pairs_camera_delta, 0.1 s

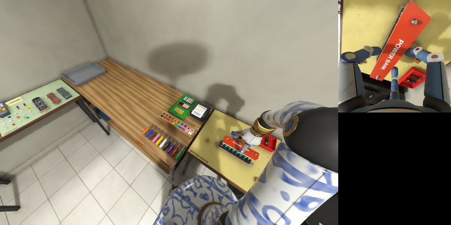R 416 188 649, 2 64 77, 60 -62 50, 57, tips 0 -41 143, 29 17 142, -29 17 141. Base. Camera 1505, 0 -63 -77

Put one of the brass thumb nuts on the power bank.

position x=+0 y=-7 z=-8 rotation rx=-0.1 ry=+0.0 rz=+0.0 grip=+8 thumb thumb_x=+0 thumb_y=+0 thumb_z=+1 index index_x=+5 index_y=+3 index_z=+2 middle middle_x=-5 middle_y=+3 middle_z=+2 | base forward=+0 left=+0 turn_left=+0.0
